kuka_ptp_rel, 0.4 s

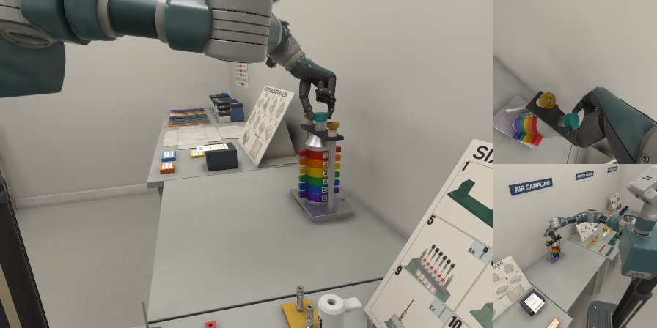R joints 75 49 -78 93 39 -93 60, 613 -304 248, -16 -30 -94, 89 -45 -1, 17, tips 15 24 124, 15 67 125, 6 45 63, -10 43 56, -22 42 51. Torso joints 752. Base. Camera -11 -833 388, 56 77 -31, 80 -60 -5

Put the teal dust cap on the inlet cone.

PTP_REL {A1 -0.93, A2 -0.09, A3 -0.21, A4 -0.35, A5 -0.63, A6 0.86, A7 0.45}
GRIP(1.6)
